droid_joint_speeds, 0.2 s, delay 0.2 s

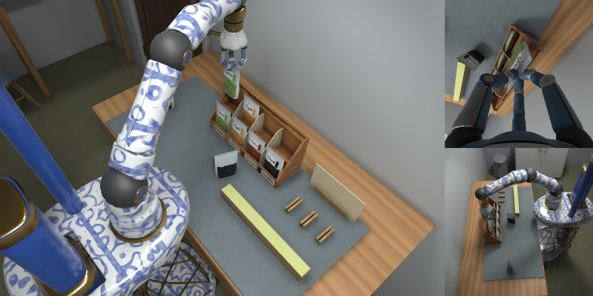R joints -18 41 2 58 -1 81 24, 602 188 323, -1 0 -100, 100 -7 -1, 0, tips 0 -9 147, 6 4 146, -6 4 146. Torso joints 565. Base. Camera -55 -486 1078, 41 45 -79, 74 -67 0

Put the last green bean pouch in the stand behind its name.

[-0.01, 0.11, -0.03, 0.15, -0.04, -0.33, 0.02, 1.00, 0.000, 0.000, 0.000, 0.000, 0.000, 0.000, -0.007, -0.010, -0.001, 0.000, 0.000, 0.000, 0.00]
